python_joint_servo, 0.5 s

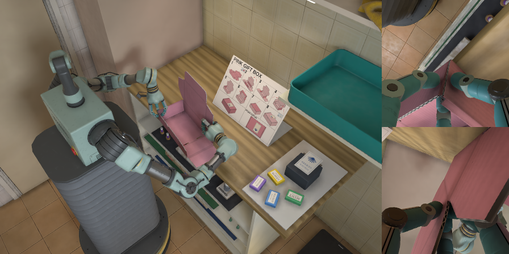R joints 29 29 -20 75 135 -86 -137, 548 -135 893, 18 96 -20, -97 22 15, 0, tips 0 -11 146, 5 2 145, -5 2 147. L joints 44 27 -48 112 112 -135 2, 429 100 855, -2 -21 -98, 38 90 -20, 17, tips 0 16 146, 14 -8 146, -13 -10 146. Torso joints 385. Base. Camera -184 -1024 2191, 38 53 -76, 77 -63 -5
right.servo_j([0.511, 0.515, -0.347, 1.301, 2.363, -1.493, -2.384])
right.gripper.move(0.000)
right.move_thumb(0.000, -0.011, 0.146)
right.move_index(0.005, 0.002, 0.145)
right.move_middle(-0.005, 0.002, 0.147)
left.servo_j([0.761, 0.473, -0.841, 1.961, 1.960, -2.356, 0.036])
left.gripper.move(0.017)
left.move_thumb(0.000, 0.016, 0.146)
left.move_index(0.014, -0.008, 0.146)
left.move_middle(-0.013, -0.010, 0.146)
torso.move(0.385)
base.move(0.000, 0.000, 0.000)

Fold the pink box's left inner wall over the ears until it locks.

right.servo_j([0.498, 0.511, -0.344, 1.291, 2.364, -1.498, -2.401])
right.gripper.move(0.023)
right.move_thumb(0.000, 0.009, 0.133)
right.move_index(-0.020, -0.012, 0.124)
right.move_middle(0.023, -0.013, 0.123)
left.servo_j([0.763, 0.469, -0.841, 1.955, 1.960, -2.356, 0.034])
left.gripper.move(0.014)
left.move_thumb(0.000, 0.014, 0.145)
left.move_index(0.013, -0.008, 0.146)
left.move_middle(-0.013, -0.008, 0.146)
